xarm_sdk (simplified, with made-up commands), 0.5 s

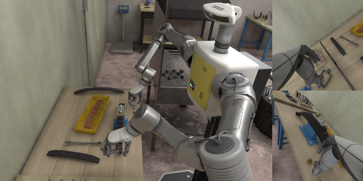R 346 -366 72, 0 1 -100, 93 37 0, 17, tips 16 27 122, 18 74 124, 7 47 80, -11 44 71. L 541 194 234, 0 0 -100, -98 18 0, 50, tips 13 -17 134, 26 -84 135, 7 -84 135, -11 -44 72. Base. Camera 624 850 939, -19 -83 -52, -98 19 5
right.set_servo_cartesian([345.6, -366.3, 71.9, 179.8, -0.2, 111.5])
right.set_gripper_position(141)
right.move_thumb(15.8, 27.3, 122.4)
right.move_index(17.8, 74.1, 124.0)
right.move_middle(6.8, 47.2, 79.9)
right.move_ring(-10.9, 43.6, 71.3)
left.set_servo_cartesian([541.3, 194.0, 233.7, 180.0, 0.0, -100.3])
left.set_gripper_position(414)
left.move_thumb(13.1, -17.3, 133.7)
left.move_index(26.0, -83.8, 135.4)
left.move_middle(7.4, -84.1, 135.4)
left.move_ring(-10.8, -43.8, 71.6)
base.move(0.0, 0.0, 0.0)

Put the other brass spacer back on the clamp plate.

right.set_servo_cartesian([344.2, -368.1, 59.0, 179.9, -0.1, 111.5])
right.move_thumb(16.1, 27.6, 122.4)
right.move_middle(6.8, 47.3, 79.7)
right.move_ring(-10.9, 43.6, 71.4)
left.set_servo_cartesian([541.6, 194.0, 233.5, 180.0, 0.0, -100.3])
left.move_thumb(12.5, -16.6, 133.8)
left.move_index(26.2, -84.4, 135.4)
left.move_middle(7.2, -84.8, 135.4)
left.move_ring(-10.8, -43.8, 71.5)
base.move(0.0, -0.1, 0.0)
